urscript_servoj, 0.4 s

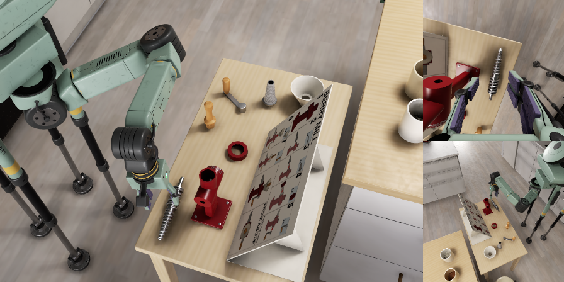R joints -54 106 71 115 73 101 -4, 650 -31 131, 8 6 -99, -87 -49 -10, 58. Torso joints 595. Base. Camera 1123 -386 1178, -37 44 -82, 82 58 -5
servoj([-0.9481, 1.8419, 1.2402, 2.0088, 1.2819, 1.7646, -0.0664])
rq_move(131)
set_torso([0.595])
set_base([0.000, 0.000, 0.0000])

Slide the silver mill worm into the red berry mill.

servoj([-0.8952, 1.8592, 1.2997, 1.9276, 1.2120, 1.7465, 0.1329])
set_torso([0.596])
set_base([0.000, 0.000, 0.0001])
